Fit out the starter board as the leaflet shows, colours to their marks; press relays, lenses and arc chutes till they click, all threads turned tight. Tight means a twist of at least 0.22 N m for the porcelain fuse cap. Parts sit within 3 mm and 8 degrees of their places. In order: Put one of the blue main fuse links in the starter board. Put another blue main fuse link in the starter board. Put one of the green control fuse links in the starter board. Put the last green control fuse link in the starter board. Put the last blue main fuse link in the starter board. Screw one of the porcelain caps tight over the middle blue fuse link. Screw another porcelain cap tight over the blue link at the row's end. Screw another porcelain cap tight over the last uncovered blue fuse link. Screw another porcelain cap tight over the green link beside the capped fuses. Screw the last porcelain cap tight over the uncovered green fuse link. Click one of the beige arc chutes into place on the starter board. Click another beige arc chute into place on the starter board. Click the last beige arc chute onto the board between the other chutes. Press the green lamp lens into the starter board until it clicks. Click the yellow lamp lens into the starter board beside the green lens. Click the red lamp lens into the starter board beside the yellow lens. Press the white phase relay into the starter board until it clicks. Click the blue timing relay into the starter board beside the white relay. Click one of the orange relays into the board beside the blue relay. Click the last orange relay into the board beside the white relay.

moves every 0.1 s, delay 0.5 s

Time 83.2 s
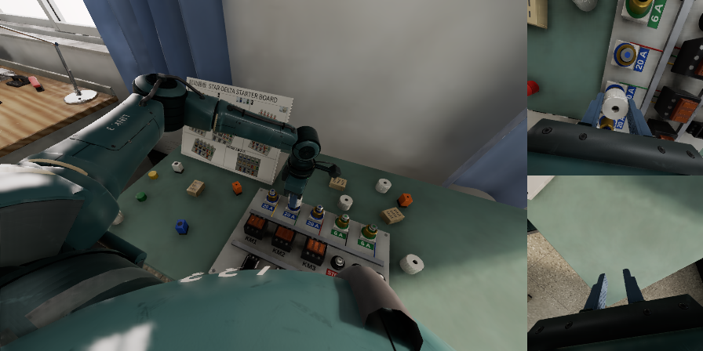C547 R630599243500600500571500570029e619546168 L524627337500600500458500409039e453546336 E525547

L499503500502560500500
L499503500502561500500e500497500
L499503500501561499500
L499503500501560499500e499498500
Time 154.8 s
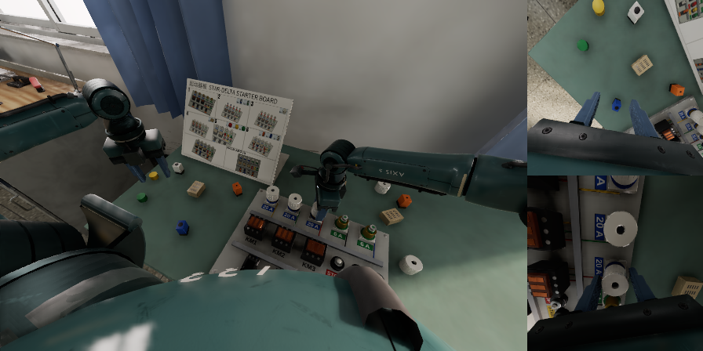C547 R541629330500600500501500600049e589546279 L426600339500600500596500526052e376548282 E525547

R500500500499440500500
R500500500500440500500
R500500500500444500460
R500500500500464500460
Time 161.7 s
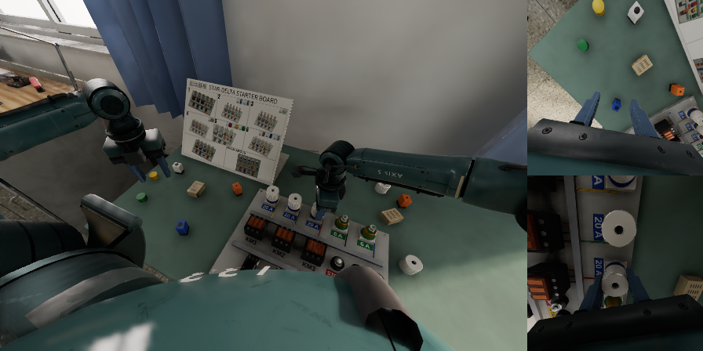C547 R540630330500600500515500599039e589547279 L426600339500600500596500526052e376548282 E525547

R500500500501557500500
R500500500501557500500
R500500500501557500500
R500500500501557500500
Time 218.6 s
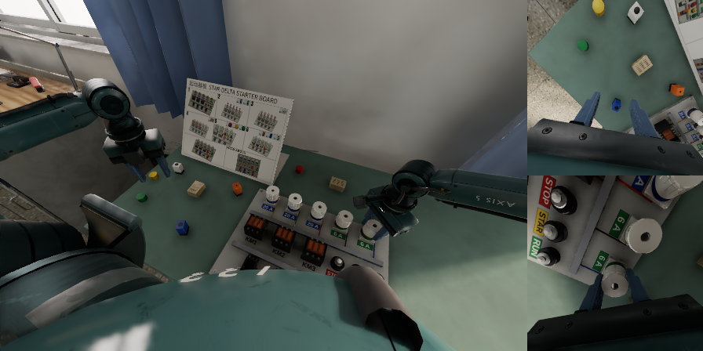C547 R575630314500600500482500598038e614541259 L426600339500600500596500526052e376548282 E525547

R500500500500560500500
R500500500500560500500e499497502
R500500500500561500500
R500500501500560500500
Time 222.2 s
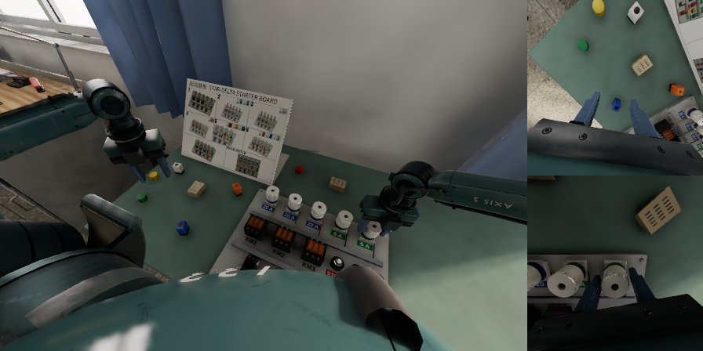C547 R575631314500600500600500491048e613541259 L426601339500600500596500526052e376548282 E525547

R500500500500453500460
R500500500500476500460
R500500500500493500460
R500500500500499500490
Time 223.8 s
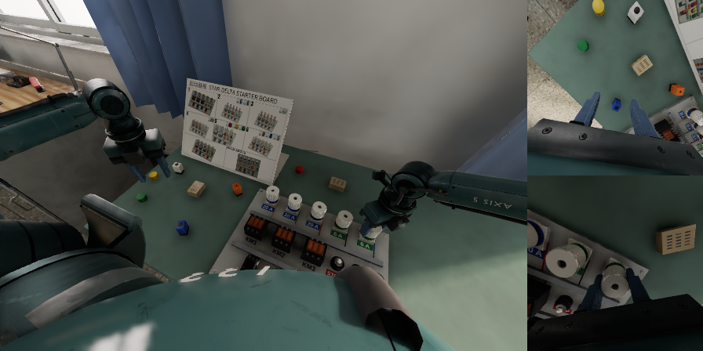C547 R575631314500600500599500517039e613542259 L426601339500600500596500526052e376548282 E525547

R500500500500546500500
R500500500500524500500
hold
R501500500500503500500
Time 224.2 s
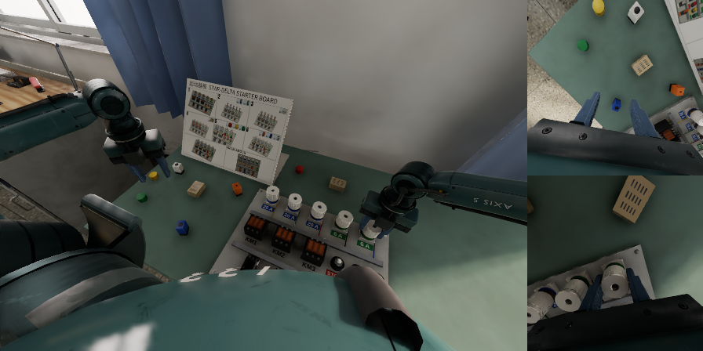C547 R575631314500600500579500439039e614542259 L426600339500600500596500526052e376548282 E525547

hold
R501501500500503500513
hold
hold
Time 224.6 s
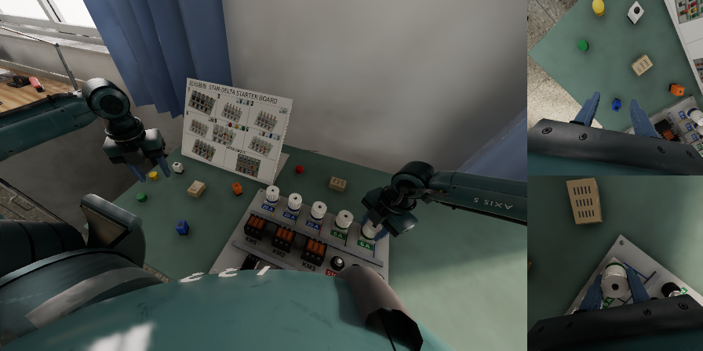C547 R575631314500600500540500408039e614542259 L426600339500600500596500526052e376548282 E525547

R499501501
hold
hold
R500500500
hold
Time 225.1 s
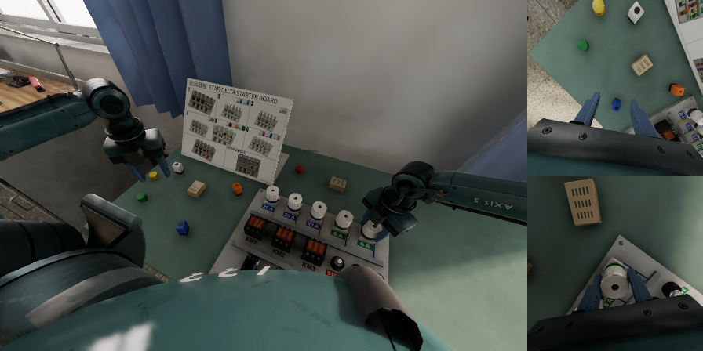C547 R575631314500600500538500408048e614542259 L426600339500600500596500526052e376548282 E525547

hold
R500490500
R501480500
R508471505e503483496
R517471510500502500508
R531479519500505500500
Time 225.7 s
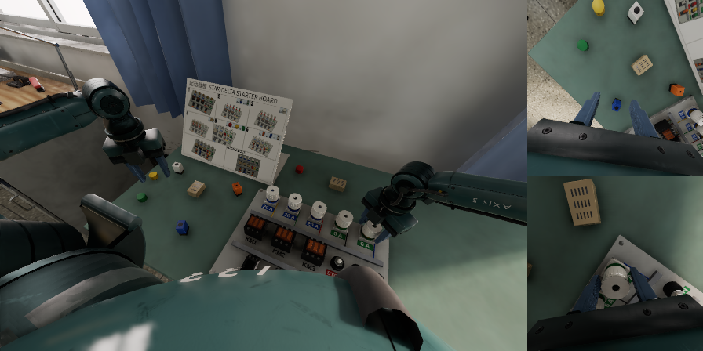C547 R575631314500600500538500407052e614542259 L426600339500600500596500526052e376548282 E525547

R541491526500506500500
R545502528500506500500
R540510525500505500500
R529518518500504499500
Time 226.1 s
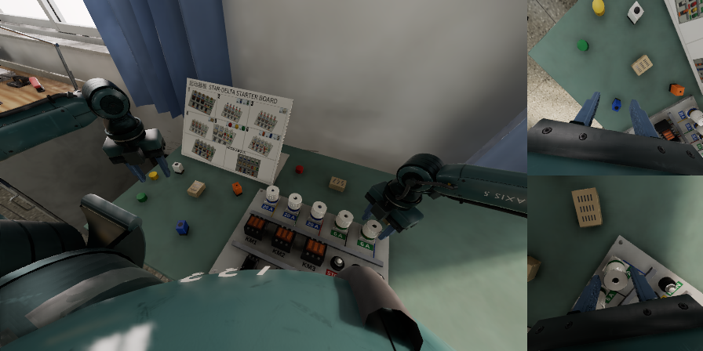C547 R576624315500600500538500407052e615538258 L426600339500600500596500526052e376548282 E525547

R517523511
R507522505501501499500
R503516502
R500508500
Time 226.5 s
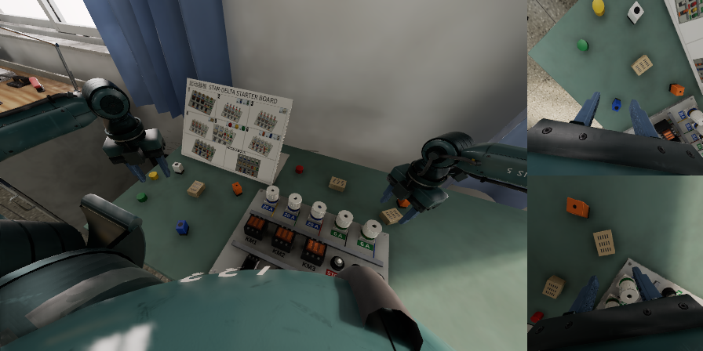C547 R591619324500600500531500405060e615538257 L426600339500600500596500526052e376548282 E525547

R499504500500500500500
hold
R500500500
hold
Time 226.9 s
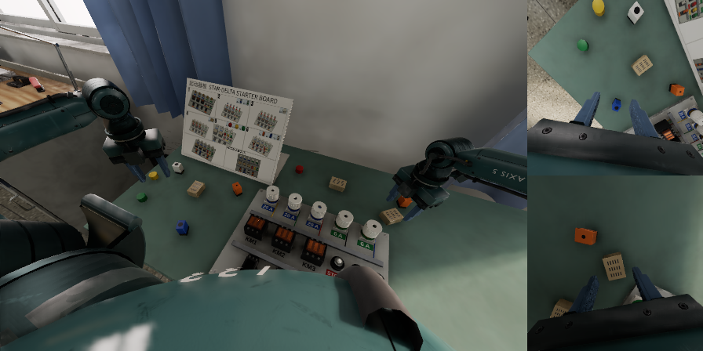C547 R600627329500600500527500404060e612544261 L426600339500600500596500526052e376548282 E525547

hold
hold
R500506500500500500490
R500513500
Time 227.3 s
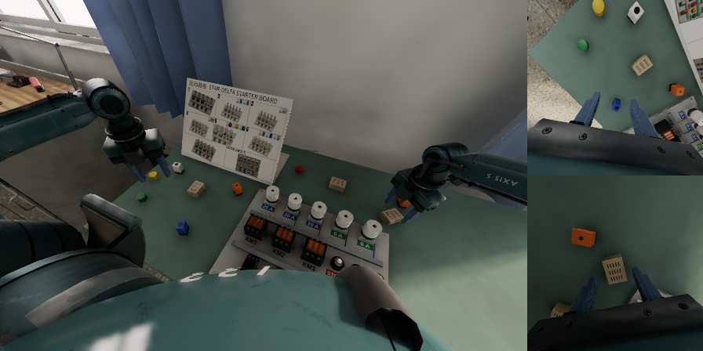C547 R600630330500600500526500404060e612545261 L426600339500600500596500526052e376548282 E525547

R500518500500499500500
R500519500
R500515500
R500511500
hold
R500502500
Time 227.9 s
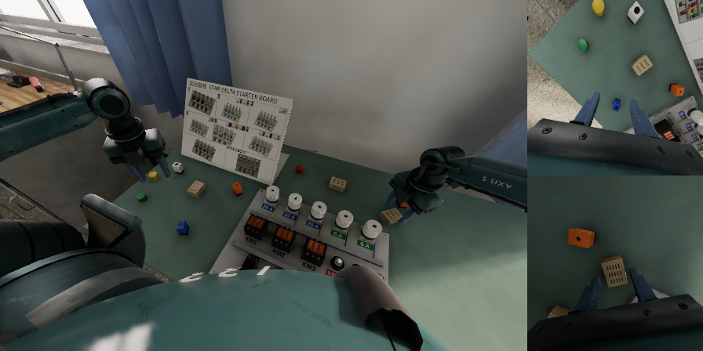C547 R600633330500600500527500404050e611547261 L426600339500600500596500526052e376548282 E525547

hold
R501500500500500500460
R500500500500500500460
R500500500500500500460
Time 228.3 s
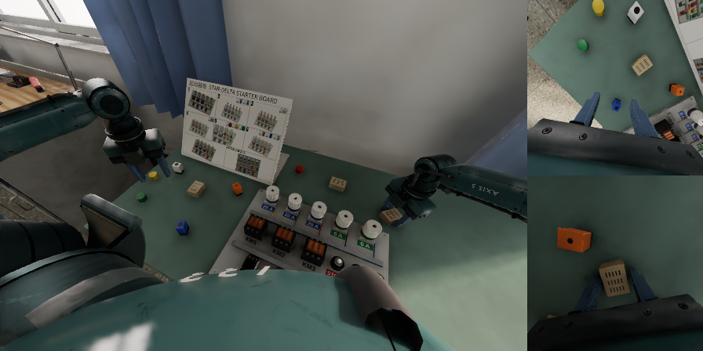C547 R600639330500600500527500404050e610551262 L426600339500600500596500526052e376548282 E525547

R500500500500500500462
hold
hold
hold
hold
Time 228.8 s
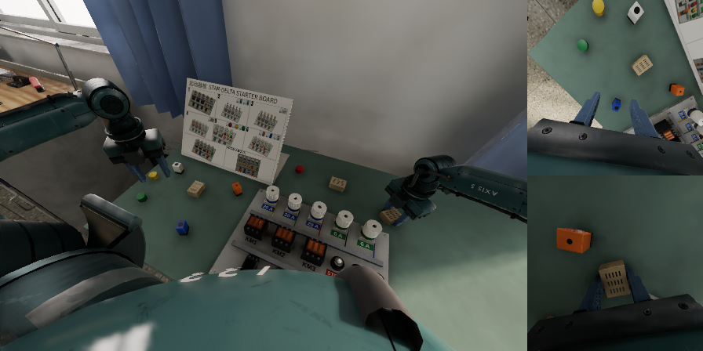C547 R600639330500600500527500404038e610551262 L426600339500600500596500526052e376548282 E525547

R500490500
R500479500
R499465500
R498458499500498500500
R491459496500491500500e507474494
R482468492499482500500e504477495
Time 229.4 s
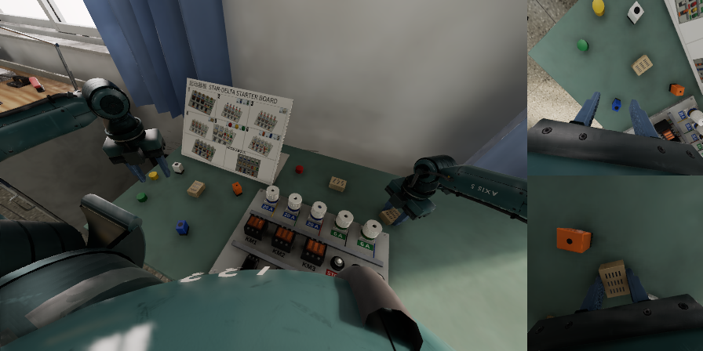C547 R600639330500600500527500404037e610551262 L426600339500600500596500526052e376548282 E525547

R470481487499469500500
R460492482499458500500
R452498479500451500500
R448500477500447500500
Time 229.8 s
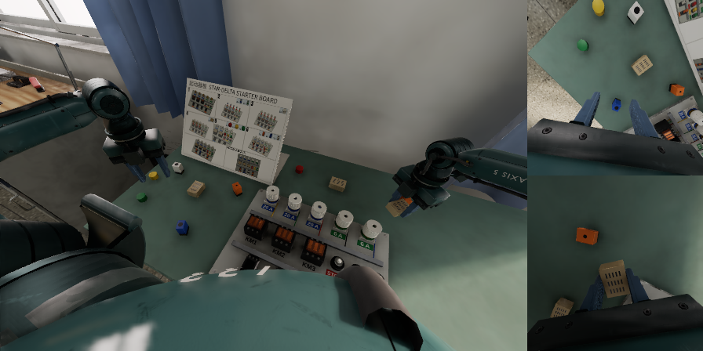C547 R599624330500600501530501404037e612544260 L426600339500600500596500526052e376548282 E525547

R447500477499446501500
R448500478499446500500e490495511
R447501477499445500500
R448500477500446500500
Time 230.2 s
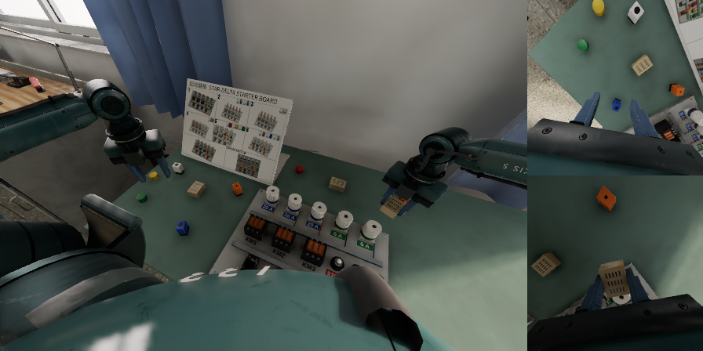C547 R586617323501600500571500430037e614537258 L426601339500600500596500526052e376548282 E525547

R450500478499449501500
R455500480499453500500
R461501483500459500500
R467501486500465500500
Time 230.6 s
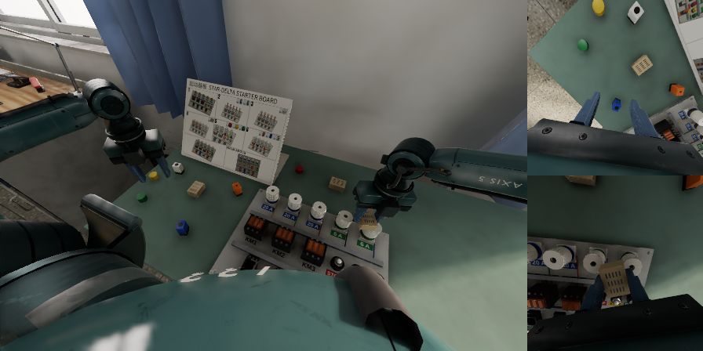C547 R564617314501600500600499500037e612536261 L426600339500600500596500526052e376548282 E525547

R473502488500472501500e484499512
R479504491500479500500
R488508495500487500500
R494511497499493500500
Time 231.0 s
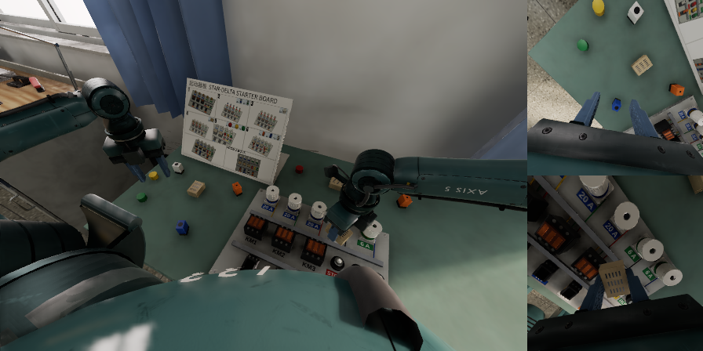C547 R544617305501600500575500566037e605535268 L426600339500600500596500526052e376548282 E525547

hold
hold
R500500500
hold
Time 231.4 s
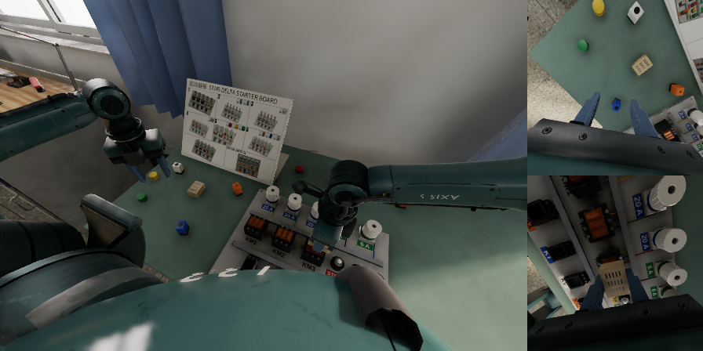C547 R533618301500600501545499589037e598535273 L426600339500600500596500526052e376548282 E525547

hold
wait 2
R500505500
R500511500
R500513500
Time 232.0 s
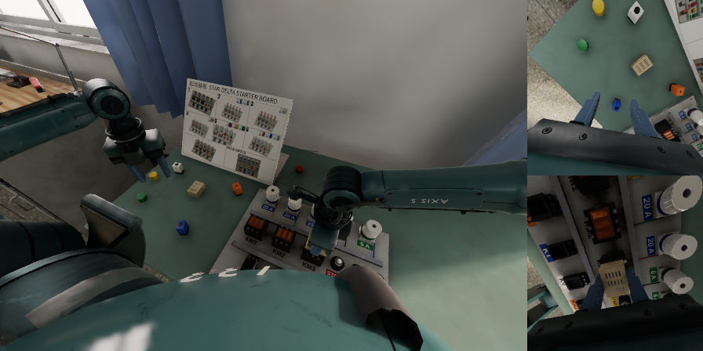C547 R532621300500600500542500591037e597537274 L426600339500600500596500526052e376548282 E525547

R500510500
hold
R500502500
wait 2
R500506500
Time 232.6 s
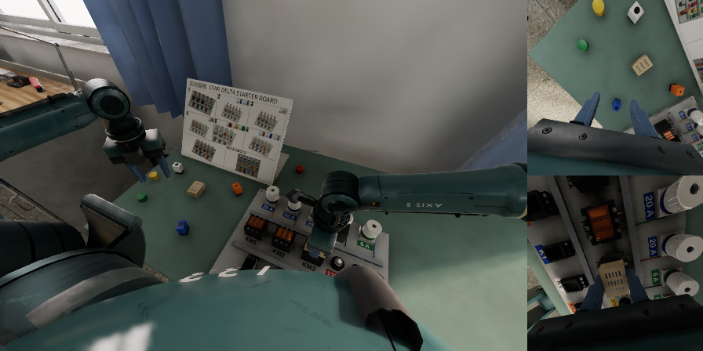C547 R532624300500600500542500591037e596539274 L426600339500600500596500526052e376548282 E525547

R500509500
R500512500
R500513500
R500513500500500500500
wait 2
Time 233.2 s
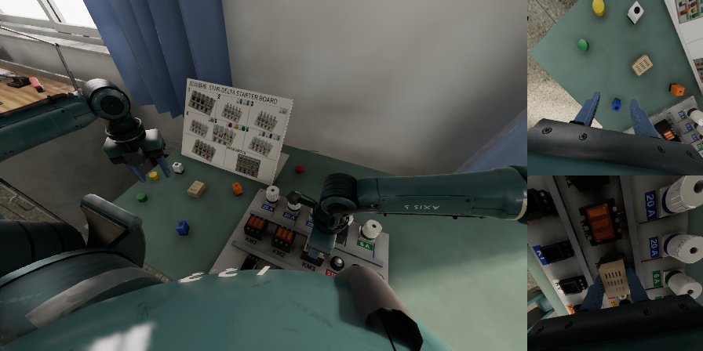C547 R532625301500600500542500591037e596540275 L426600339500600500596500526052e376548282 E525547

R500507500
R500502500
R500500500
R500499500
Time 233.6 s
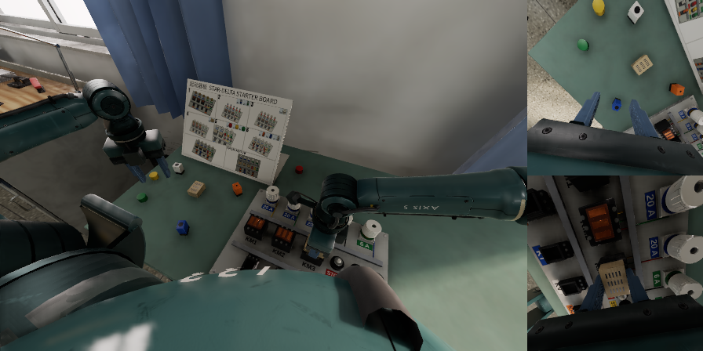C547 R532626301500600500542500591037e597541275 L426601339500600500596500526052e376548283 E525547

hold
hold
hold
R500499500500500500513
R500500500
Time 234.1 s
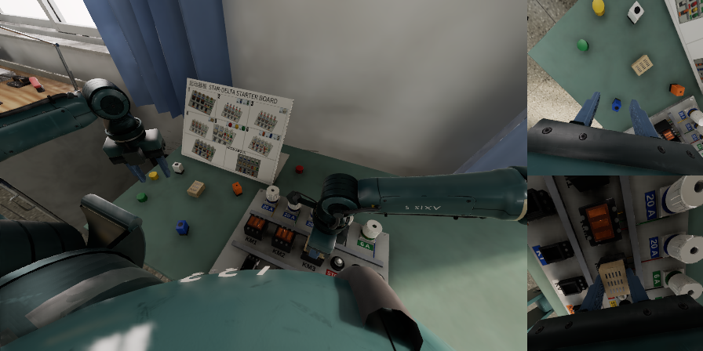C547 R532625300500600500542500591037e597540274 L426600339500600500596500526052e376548282 E525547

hold
hold
hold
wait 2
R500490500 L503506504500504500508
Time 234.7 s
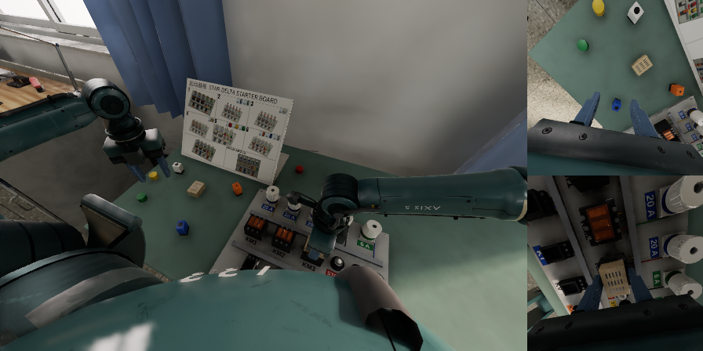C547 R532625300500600500542500591049e597540274 L426600339500600500596500526052e376548282 E525547

R500478500 L506512509500508500500
R500462500 L510520515500514500500
R500452499 L514527519500518500500
R503449498 L517533524501522500500
R509453495e510471487 L518536526501525500500
R522467487 L517533525501524500500e520491536
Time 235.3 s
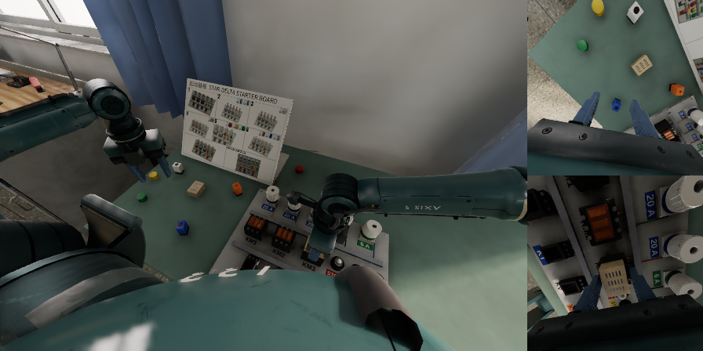C547 R532624300500600500542500591050e597540274 L427601339500600500597500524058e376548283 E525547

R536481479 L515529522501521500500
R548493471 L512524517501516500500
R554498468e542499448 L510520513501513500500e514502518
R556501466e540502441 L505516508501508500500
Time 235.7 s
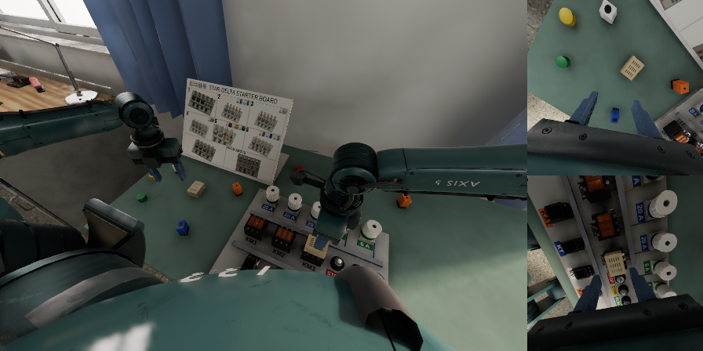C547 R533606300500600500542500591050e600530271 L432612347500600500600500500060e381542294 E525547

R555501467e536506435 L502512504
R556501466e530510429 L501507501500501500500
R557501466e522512426
R557500467e515514423
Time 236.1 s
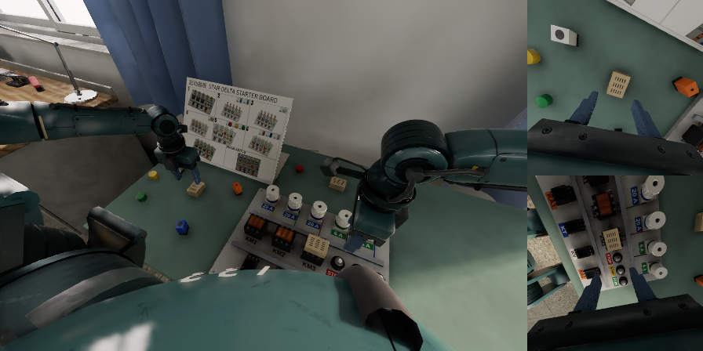C547 R546595292500600500542500591050e612523258 L439624356500600500595500470060e389539307 E525547

R557501467
R556501467
R557501467
R557501468500500500500
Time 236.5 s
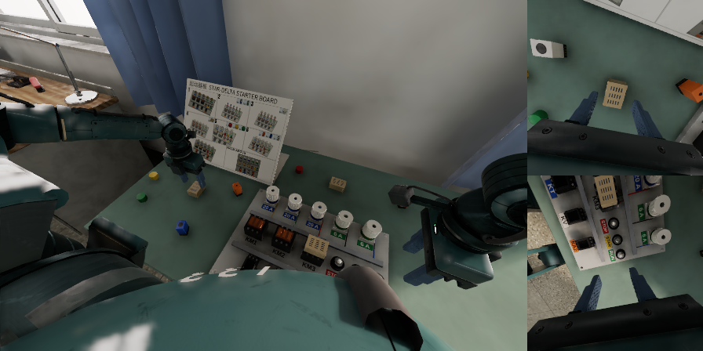C547 R569596278500600500542500591050e627526231 L440630358500600500593500463060e392540311 E525547

R557501468
R554501469
R550501471
R541502477
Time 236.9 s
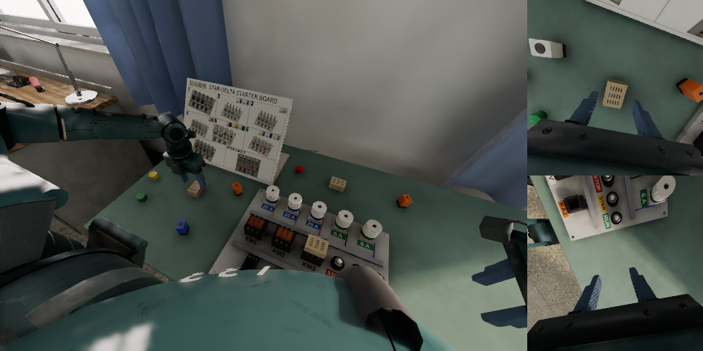C547 R593596265500600500542500591050e630534199 L440630358500600500593500462060e392540311 E525547

R533505482e491508486
R520509489e495506493
R509510495
R503507499
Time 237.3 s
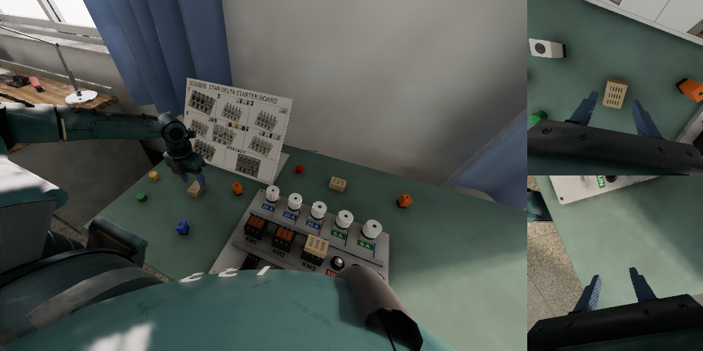C547 R616596251499600501542500591050e623543176 L440630358500600500593500463060e392540311 E525547

hold
R500501500
hold
L500501501500500500490
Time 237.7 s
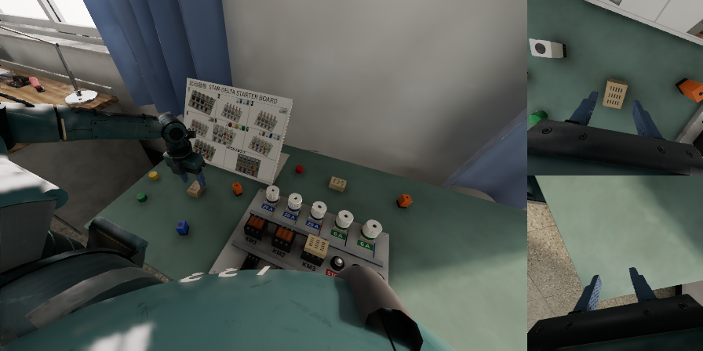C547 R629598243499600500542500591050e619546169 L440630358500600500593500463060e392540311 E525547

L500506501
L499513500
L499518499
L499519500
L500515501
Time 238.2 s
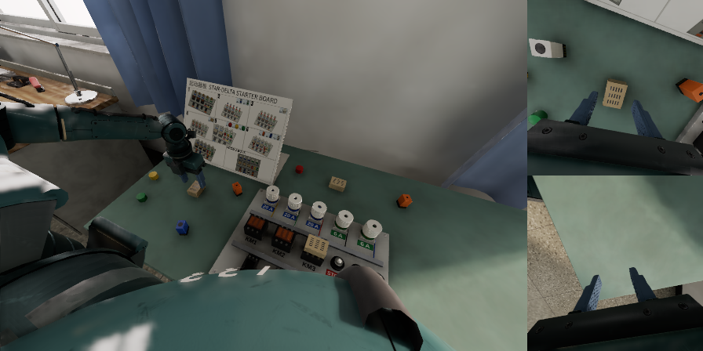C547 R630600243500600500542500591050e619546168 L440630358500600500593500463060e392540311 E525547

L500510500
L500505500
L499502500
hold
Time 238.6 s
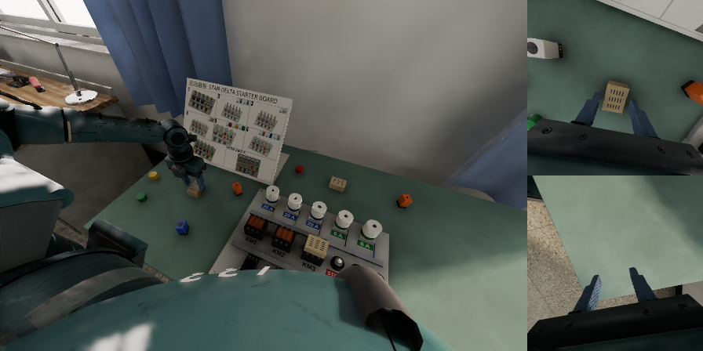C547 R630600243500600500542500591050e619546168 L440635358500600500593500462050e394541312 E525547

L500500500500500500460
L500500500500500500460
L500500500500500500460
L500500500500500500462
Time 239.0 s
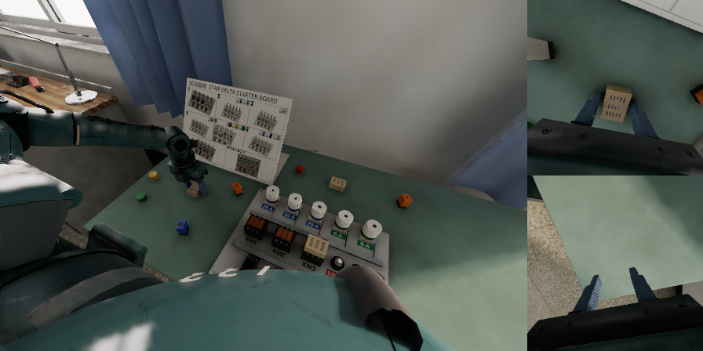C547 R630600243500600500542500591050e619546168 L440639358500600500593500462050e395542314 E525547

hold
hold
L500491500
L500480499
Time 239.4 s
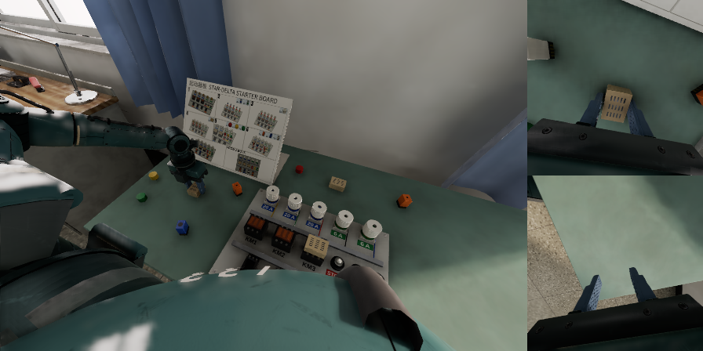C547 R630600243500600500542500591050e619546168 L440639358500600500593500462038e395542314 E525547

L500466499
L502458498500499500500
L508460494500494500500
L516468488499487500500
L528482479499477500500
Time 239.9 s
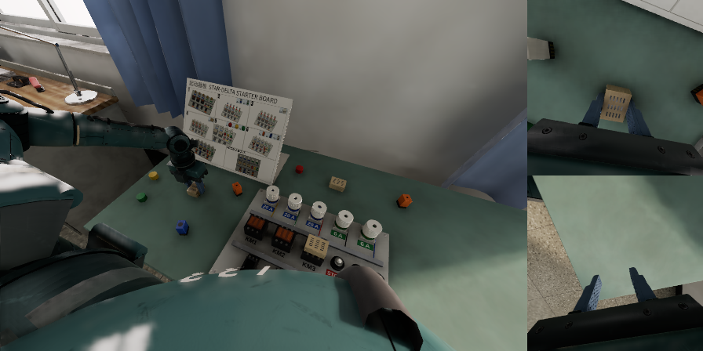C547 R630600243500600500542500591050e619546168 L440638358500600499593500462037e395542313 E525547

L539492472499469499500
L546498466499464500500
L549499465499461500500e522495522
L551500464499460500500e526493526
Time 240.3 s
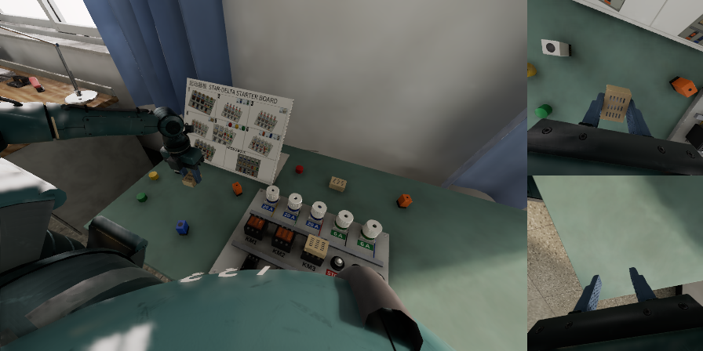C547 R630600243500600500542500591050e619546168 L441623357500600500594500466037e390540308 E525547

L550500464499460499500
L547500464499461499500
L544500467499463500500
L539500472499467500500
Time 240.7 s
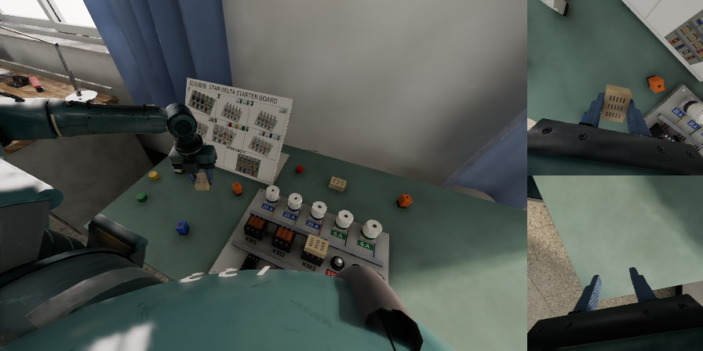C547 R630600243500600500542500591050e619546168 L456618346500600500600500505037e393539311 E525547

L534500475499471499500
L527502480499477499500e528502514
Re500502500 L521505484499483500500e525501512
L513508492500490500500
